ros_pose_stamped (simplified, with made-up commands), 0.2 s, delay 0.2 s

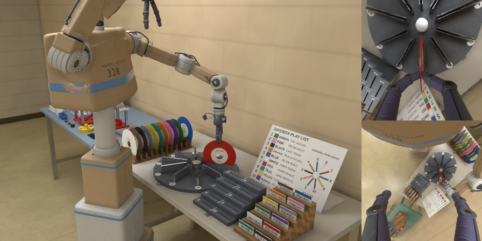R 237 57 790, 14 0 -99, 0 100 0, 126, tips 0 -74 146, 0 74 147. L 473 332 191, 4 -5 -100, 1 100 -5, 0, tips 0 5 145, 0 -8 146. Base. Camera 820 -1406 880, -29 91 -31, 95 30 -1
right_pose: {position: {x: 0.2366, y: 0.0568, z: 0.7896}, orientation: {x: 0.000, y: 0.997, z: 0.002, w: 0.071}}
right_gripper: {position: 0.1261}
right_thumb: {thumb_x: 0.0000, thumb_y: -0.0744, thumb_z: 0.1461}
right_index: {index_x: 0.0000, index_y: 0.0736, index_z: 0.1467}
left_pose: {position: {x: 0.4729, y: 0.3316, z: 0.1915}, orientation: {x: 0.003, y: 0.999, z: -0.027, w: 0.021}}
left_gripper: {position: 0.0000}
left_thumb: {thumb_x: 0.0000, thumb_y: 0.0050, thumb_z: 0.1451}
left_index: {index_x: 0.0000, index_y: -0.0076, index_z: 0.1456}
base: {forward: 0.0000, left: 0.0000, turn_left: 0.000}

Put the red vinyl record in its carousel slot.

right_pose: {position: {x: 0.2367, y: 0.0568, z: 0.7897}, orientation: {x: 0.000, y: 0.997, z: 0.002, w: 0.071}}
left_pose: {position: {x: 0.4718, y: 0.3319, z: 0.1971}, orientation: {x: 0.003, y: 0.999, z: -0.027, w: 0.021}}
left_gripper: {position: 0.0137}
left_thumb: {thumb_x: 0.0000, thumb_y: 0.0170, thumb_z: 0.1455}
left_index: {index_x: 0.0000, index_y: -0.0179, index_z: 0.1462}
base: {forward: 0.0000, left: 0.0001, turn_left: 0.000}
